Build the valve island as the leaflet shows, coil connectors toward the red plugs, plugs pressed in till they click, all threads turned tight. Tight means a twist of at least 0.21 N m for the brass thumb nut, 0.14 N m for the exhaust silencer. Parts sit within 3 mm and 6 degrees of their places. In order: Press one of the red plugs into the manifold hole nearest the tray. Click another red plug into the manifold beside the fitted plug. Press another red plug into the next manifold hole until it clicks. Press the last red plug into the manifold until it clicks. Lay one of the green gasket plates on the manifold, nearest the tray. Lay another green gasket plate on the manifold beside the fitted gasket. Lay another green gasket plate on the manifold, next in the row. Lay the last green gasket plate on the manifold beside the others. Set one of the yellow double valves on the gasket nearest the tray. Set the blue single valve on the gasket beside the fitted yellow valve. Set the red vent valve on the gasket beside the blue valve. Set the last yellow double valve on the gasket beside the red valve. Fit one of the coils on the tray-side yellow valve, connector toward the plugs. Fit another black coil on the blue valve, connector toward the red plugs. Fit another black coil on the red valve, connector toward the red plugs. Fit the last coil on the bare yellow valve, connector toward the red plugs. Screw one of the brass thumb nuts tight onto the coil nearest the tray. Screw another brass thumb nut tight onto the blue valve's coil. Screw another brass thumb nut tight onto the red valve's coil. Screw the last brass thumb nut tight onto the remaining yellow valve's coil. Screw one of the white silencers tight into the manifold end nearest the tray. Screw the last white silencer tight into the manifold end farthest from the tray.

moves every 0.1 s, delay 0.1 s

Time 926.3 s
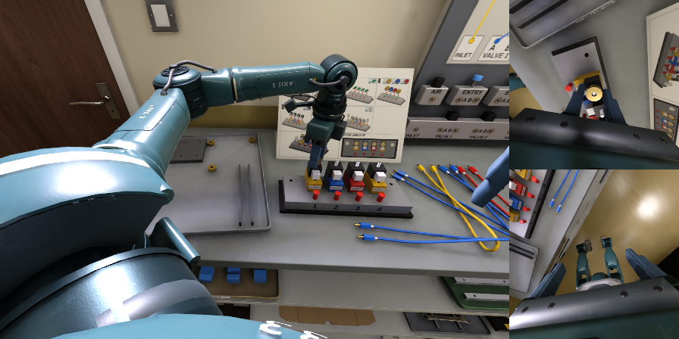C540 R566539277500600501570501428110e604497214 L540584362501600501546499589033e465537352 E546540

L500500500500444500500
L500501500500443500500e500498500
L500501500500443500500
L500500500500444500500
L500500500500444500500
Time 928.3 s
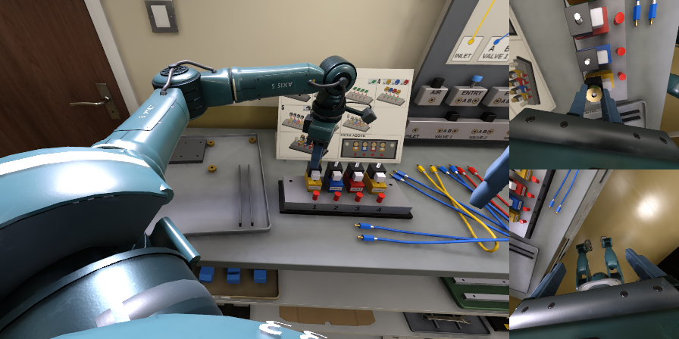C540 R566539277500600501570501428110e604497214 L540585362502600501454502411025e465537352 E546540

L500500500500544500490
L500500500500554500500
L500500500500556500500e502498500
L500500500500556500500
L500500500500557500500
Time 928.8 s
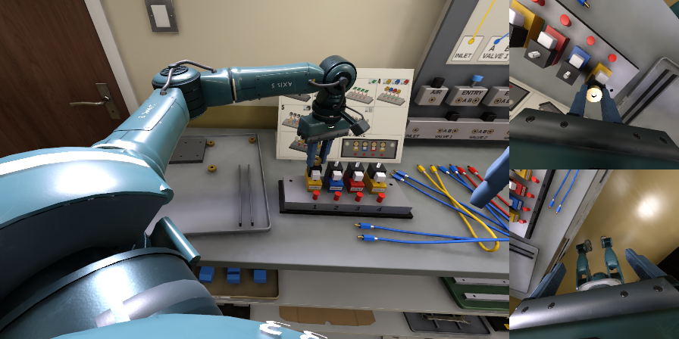C540 R566539277500600501570501428110e605497214 L540585362502600501403502477025e465537352 E546540

L500500500500556500500
L501500500500556500500
L501500500500557500500
L501500500500557500500
L501500500500556500500e501498500
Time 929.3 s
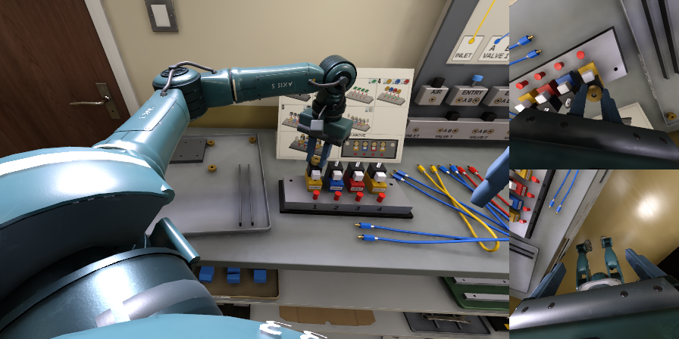C540 R566539277500600501570501428110e604497214 L540585362501600500432501574025e465537352 E546540

L501500500500556500500
L501500500500556500500
L501500500500557500500
L501500500500557500500
L501500500500556500500
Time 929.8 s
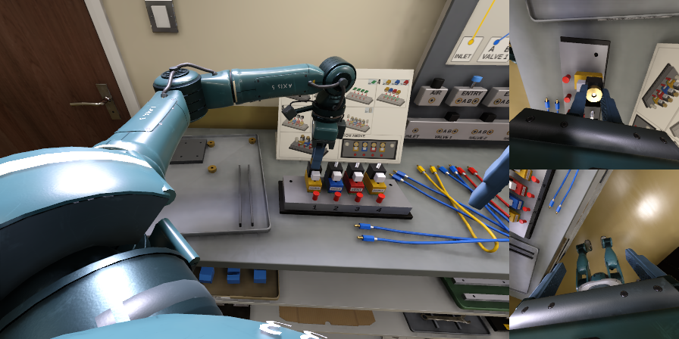C540 R566540277500600501570501428110e605497214 L540585362501600500531499595025e465538352 E546540

L501500499500556499500
L501500499500556499500
Re499500500 L501500499500557500500e500497500
L501500499500557500500
L501500499500556500500
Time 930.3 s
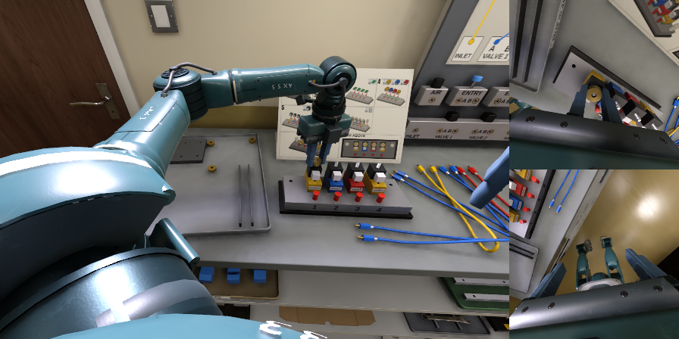C540 R566539277500600501570501428110e605497214 L540585363501600501598499520025e465538352 E546540

L501500499500556500500
L501500499500556500500
L500500499500557500500
L500500499500557500500
L500500499500552500500
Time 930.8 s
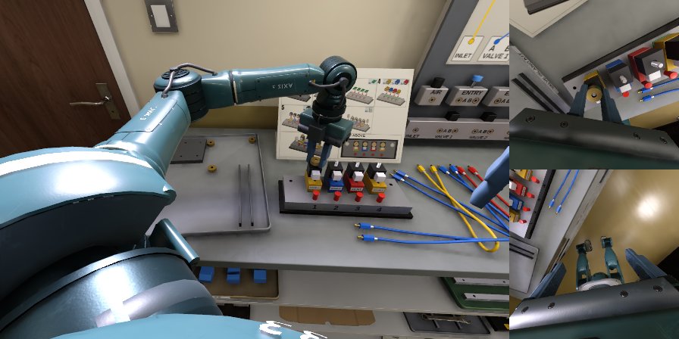C540 R566539277500600501570501428110e604497214 L540585362501600501565500424025e465538352 E546540

L500500499500533500500
hold
hold
hold
L500500499500500500510
L500500499500500500508
